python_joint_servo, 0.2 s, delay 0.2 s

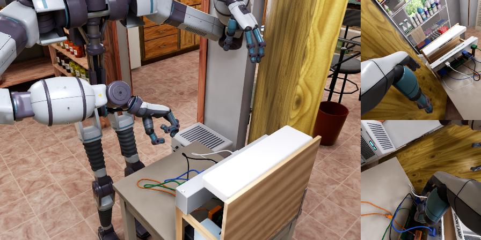R joints 76 49 -97 131 33 -37 -6, 491 23 217, 57 12 -81, -12 99 6, 16, tips 24 33 134, 26 83 135, 9 55 93. L joints 41 58 -5 135 61 -106 42, 499 335 480, 0 0 -100, -100 0 0, 119, tips 21 13 152, 30 -130 154, 6 -130 154. Torso joints 569. Camera 1244 -489 873, -68 51 -53, 60 80 0
right.servo_j([1.333, 0.850, -1.696, 2.282, 0.579, -0.642, -0.106])
right.gripper.move(0.016)
right.move_thumb(0.024, 0.033, 0.134)
right.move_index(0.026, 0.083, 0.135)
right.move_middle(0.009, 0.055, 0.093)
left.servo_j([0.714, 1.018, -0.093, 2.355, 1.072, -1.855, 0.725])
left.gripper.move(0.119)
left.move_thumb(0.021, 0.013, 0.152)
left.move_index(0.030, -0.130, 0.154)
left.move_middle(0.006, -0.130, 0.154)
torso.move(0.569)

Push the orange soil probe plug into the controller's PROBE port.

right.servo_j([1.193, 0.899, -1.760, 2.214, 0.460, -0.487, -0.199])
right.move_index(0.026, 0.084, 0.135)
left.servo_j([0.716, 1.018, -0.094, 2.355, 1.072, -1.857, 0.725])
